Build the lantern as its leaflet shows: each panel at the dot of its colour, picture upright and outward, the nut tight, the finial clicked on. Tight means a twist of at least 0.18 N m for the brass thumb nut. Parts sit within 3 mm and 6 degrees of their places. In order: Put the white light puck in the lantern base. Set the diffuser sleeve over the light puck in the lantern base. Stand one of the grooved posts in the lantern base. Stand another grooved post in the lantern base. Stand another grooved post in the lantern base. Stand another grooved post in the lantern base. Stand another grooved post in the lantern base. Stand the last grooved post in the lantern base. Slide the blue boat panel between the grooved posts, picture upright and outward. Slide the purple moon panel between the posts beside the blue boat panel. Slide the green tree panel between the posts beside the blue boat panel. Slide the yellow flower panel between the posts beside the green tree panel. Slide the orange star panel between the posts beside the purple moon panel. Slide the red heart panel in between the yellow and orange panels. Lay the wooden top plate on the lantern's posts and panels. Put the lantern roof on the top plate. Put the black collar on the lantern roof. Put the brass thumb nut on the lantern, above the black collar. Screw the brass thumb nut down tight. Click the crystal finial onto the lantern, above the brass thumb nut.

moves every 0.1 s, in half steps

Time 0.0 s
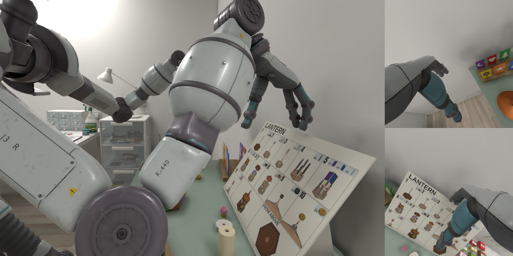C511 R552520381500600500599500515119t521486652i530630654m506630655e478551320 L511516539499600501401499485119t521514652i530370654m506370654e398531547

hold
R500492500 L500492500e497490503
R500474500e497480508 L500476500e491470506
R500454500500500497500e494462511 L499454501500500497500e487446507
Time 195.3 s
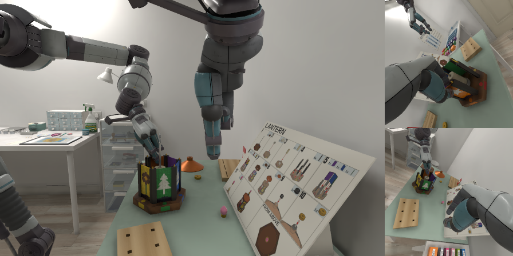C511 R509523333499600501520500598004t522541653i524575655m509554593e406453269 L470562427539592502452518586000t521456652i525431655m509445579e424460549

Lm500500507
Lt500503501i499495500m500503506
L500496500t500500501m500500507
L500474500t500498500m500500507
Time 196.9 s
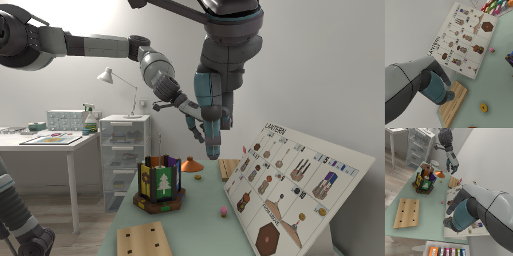C511 R509524332499600501520500598004t522541653i524575655m509554593e406453269 L517550455529593525412515545007t521462653i524422655m509446593e428448543

L600506556501464499500e527510462
L600510556503464500500e530514456
L601508557503464500500e532516452
L601508557503464500500e533520448
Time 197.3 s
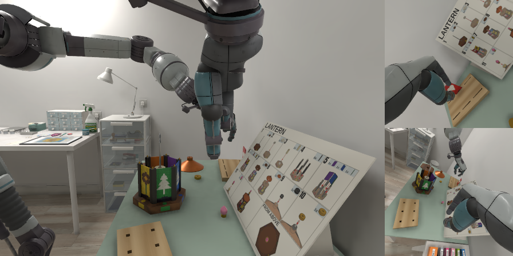C511 R509523333499600501520500598004t522541653i524575655m509554593e406453269 L535551466522592531404514524007t521462653i524422655m509446593e434450535

L600510556503464500500e533524442
L600510556501464499500e533528437
L593512552501468499500e532532432
L565528537501478499500
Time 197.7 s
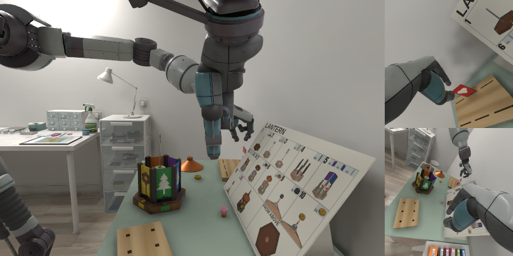C511 R509523332499600501520500598004t522541653i524575655m509554593e406453269 L557554479511592536401513497007t521462653i524422655m509446593e440456522

L537536520501488499500
L513530507501494499500
hold
hold
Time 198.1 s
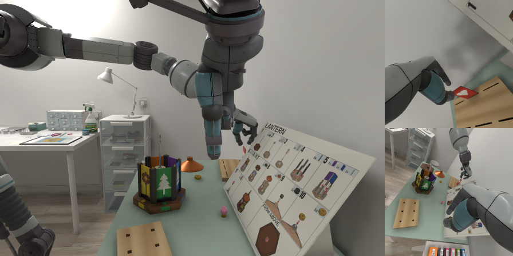C511 R509523333499600501520500598004t522541653i524575655m509554593e406453269 L560558480509592537401513493007t521462653i524422655m509446593e442461517

hold
hold
L501502501
hold
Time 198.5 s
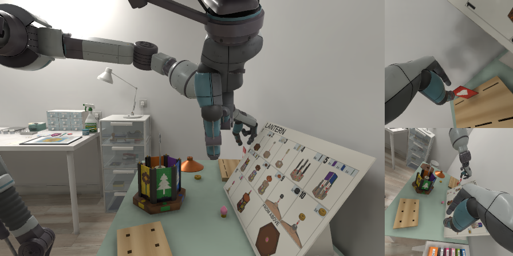C511 R509523332499600501520500598004t522541653i524575655m509554593e406453269 L560559480510592537401513493007t521462653i524422655m509446593e442461517

L501502501
hold
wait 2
L500518500
L499536499
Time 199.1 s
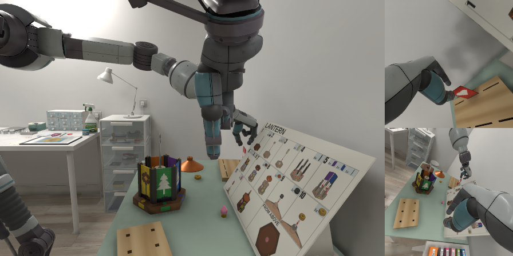C511 R509523332499600501520500598004t522541653i524575655m509554593e406452269 L560559480510592537401513493007t521462653i524422655m509446593e442462517

L499544499e504524487
L501536499e504516487
L501520499
hold
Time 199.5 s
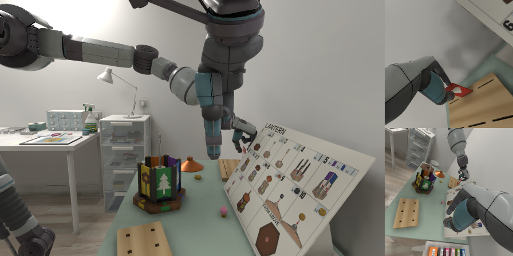C511 R509524333499600501520500598004t522541653i524575655m509554593e406453269 L560568480510592537401513493007t521462653i524422655m509446593e443466514

hold
Lt500498500i500502500
Lt500495500i500505500
Lt500495500
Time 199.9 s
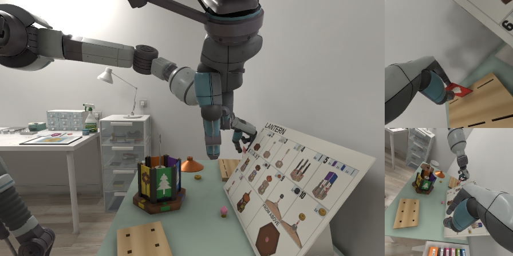C511 R509523333499600501520500598004t522541653i524575655m509554593e406453269 L560567480510592537401513493005t522460653i524424655m509446593e443466514

Lt500495500i501505500
Lt500496500i501505500
Lt500496500i501505500
Lt499496500i500505500
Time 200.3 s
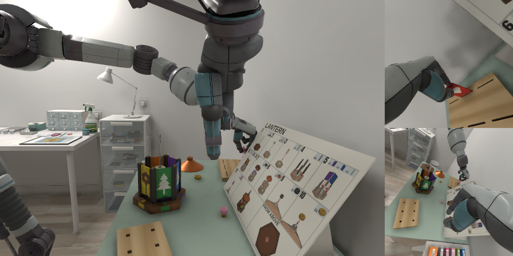C511 R509523332499600501520500598004t522541653i524575655m509554593e406453269 L560567480510592537401513493000t522454653i525430655m509446593e443466514

Lt499496500i500505500
Li500503500
Lt501495498i501506498m500500499
Lt502490496i502511495m500500496
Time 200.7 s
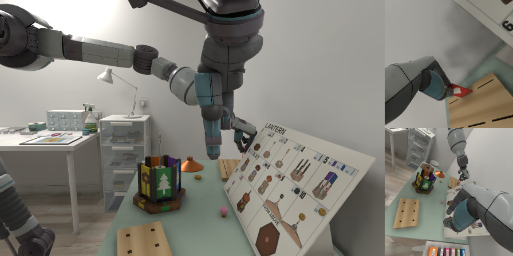C511 R509523332499600501520500598004t522541653i524575655m509554593e406453269 L560567480510592537401513493000t521453654i525434655m509446593e443466514

Lt502485494i502513494
Li502512495m500500496
Li502514495m500500496
Lt502487496m500500496
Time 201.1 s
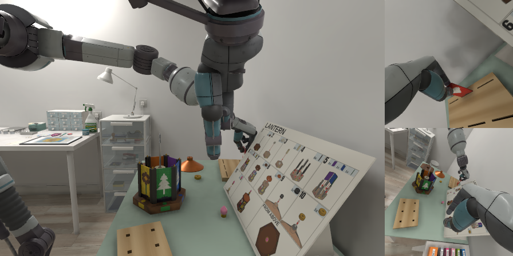C511 R509523333499600501520500598004t522541653i524575655m509554593e406453269 L560567480510592537401513493000t521451652i525433655m509446587e443466514

L499498499m500500496
hold
Lm500500496
hold
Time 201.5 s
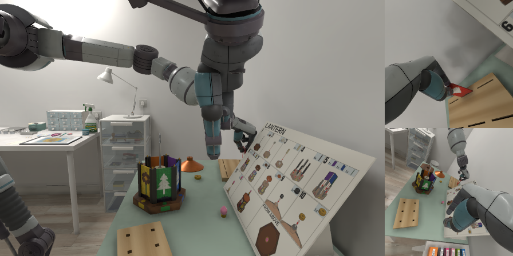C511 R509523333499600501520500598004t522541653i524575655m509554593e406453269 L560567480510592537401513493000t521451653i525434655m509446583e443466514

Lm500500497
Lm500499498
L494486500
L487464498
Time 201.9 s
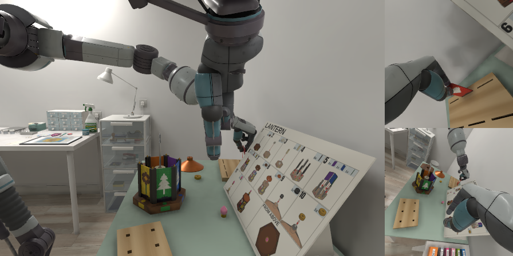C511 R509524332499600501520500598004t522541653i524575655m509554593e406453269 L559565480510592537401513493000t521451653i525434655m509445579e443465515

L465448495
L432452491501502501500e480450551
L408460489e474450559
L398464485501504501500e473454558
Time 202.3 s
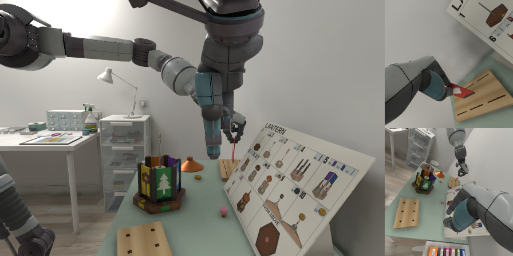C511 R509523333499600501520499598004t522541653i524575655m509554593e406453269 L545555478511592538401514495000t521451653i525434655m509445579e439456525

L396468482503504503500e473460552
L397466478503502503500e474462545
L397466475503502503500e477466537
L397468469503502503500e480468528
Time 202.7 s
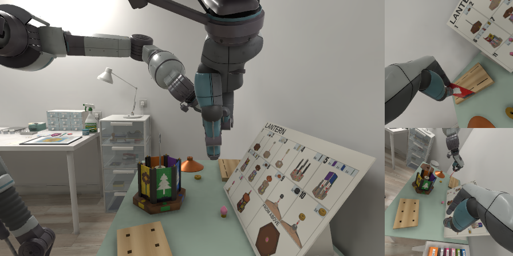C511 R509524332499600501520499598004t522541653i524575655m509554593e406453269 L523548473513591539401515498000t521451653i525434655m509445579e433448536

L400464467503502503500e483470520
L401464460503502503500e490472510
L406466452503502503500e497474500
L409468447504502504500e504476490
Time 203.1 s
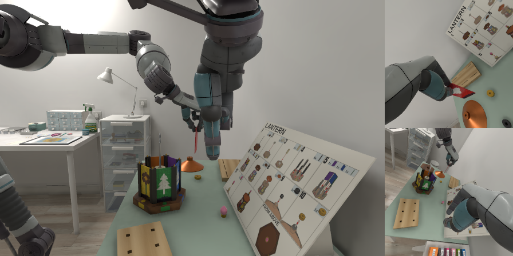C511 R509524333499600501520500598004t522541653i524575655m509554593e406453269 L503540465513591540401514500000t521451653i525434655m509445579e430442539

L416462440503502503500e509474480
L417462433503502503500e516476468
L420464427503502503500e523478455
L424464423503502503500t503487496m500499499e527480448
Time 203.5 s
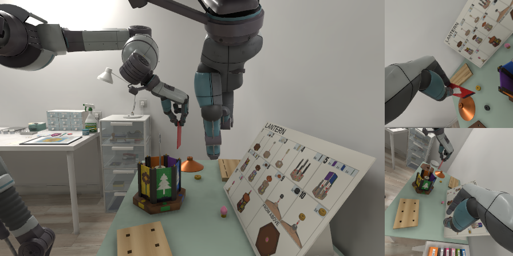C511 R509523333499600501520500598004t522541653i524575655m509554593e406453269 L486532451514590541401514502000t521451653i525434655m509445579e433437534

L429466419503502503500e530482439
L433468415504504501500e533484428
L437476410e537490418
L439492406503502503500e540502407
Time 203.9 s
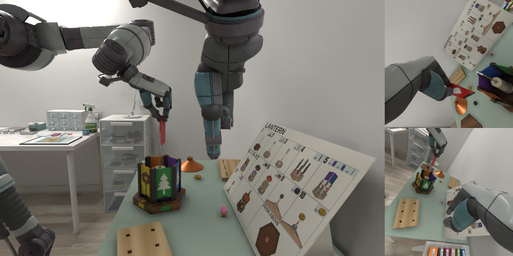C511 R509523333499600501520500598004t522541653i524575655m509554593e406453269 L474526436515590542401514505000t521451653i525434655m509444578e439434520

L443504405503502503500e539512400
L447504403503504500500e535514396
L455514420e528520408
L471528447501502501500e519526437
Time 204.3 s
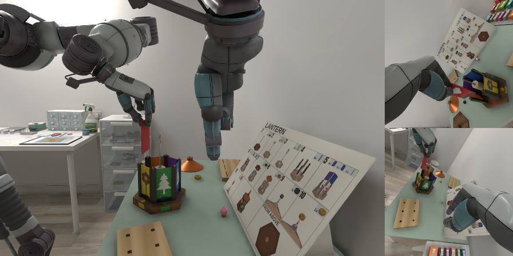C511 R509524332499600501520500598004t522541653i524575655m509554593e406453269 L462528416515589543401514507000t521451653i525434655m509444578e446437500

L486526474
L496514493
hold
hold
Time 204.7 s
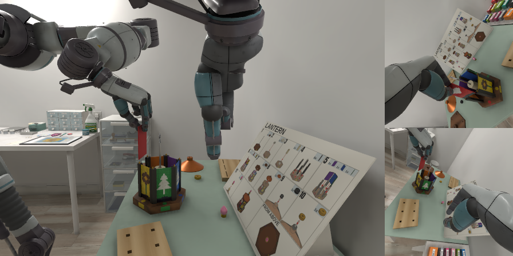C511 R509523333499600501520500598004t522541653i524575655m509554593e406452269 L461531414515589543401513507000t521451653i525434655m509444578e447440496

hold
L497506497503496494500
L497512497504494490500
L497516497503496492500
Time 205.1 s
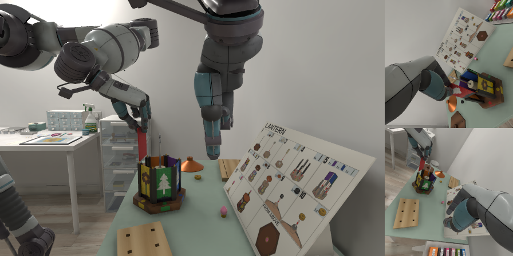C511 R509523332499600501520500598004t522541653i524575655m509554593e406452269 L460532414518587545402517505000t521451653i525434655m509444578e448441493

L500514500
L500510497
L500504494
L497504494
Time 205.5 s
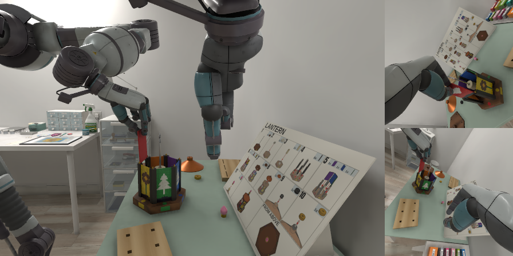C511 R509523333499600501520500598004t522541653i524575655m509554593e406452269 L460534413518587545402518505000t521451653i525434655m509444578e448443491

L499508499497500500500
L503514511490500501500t504487496
L504516521483500503500e492510552
L503512520486500503500e493506541
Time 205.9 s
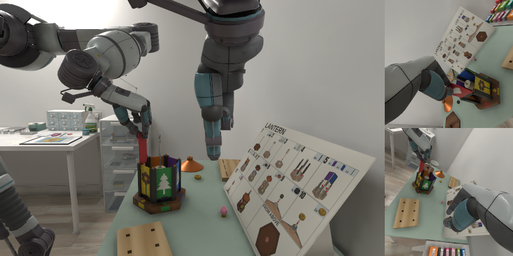C511 R509524332499600501520499598004t522541653i524575655m509554593e406453269 L461537415517591539402517503000t521451653i525434655m509444578e448445496

hold
hold
hold
hold
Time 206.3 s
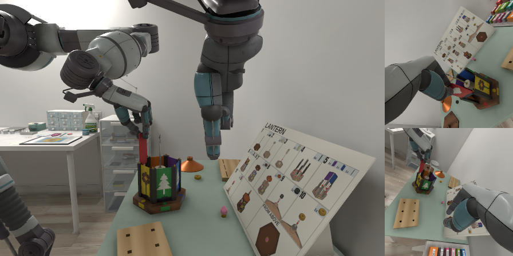C511 R509523332499600501520500598004t522541653i524575655m509554593e406453269 L461537415517591538401517503000t521451653i525434655m509444578e447445499

hold
L500502503
L500502503
hold
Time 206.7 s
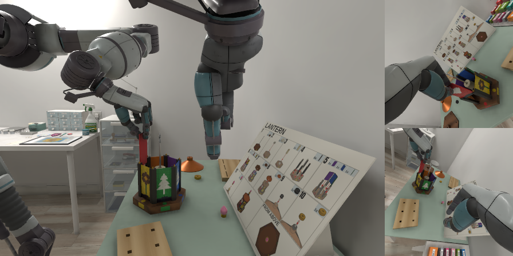C511 R509523333499600501520500598004t522541653i524575655m509554593e406453269 L461537416517591537401517503000t521451653i525434655m509444578e447445499

L501500499
hold
hold
hold
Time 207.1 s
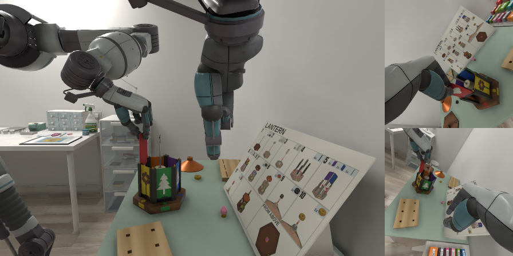C511 R509523332499600501520500598004t522541653i524575655m509554593e406453269 L461537415517591537401517503000t521451653i525434655m509444578e447445499

L500526500
L500552500
L500570500e506542486
L503572500e504540484
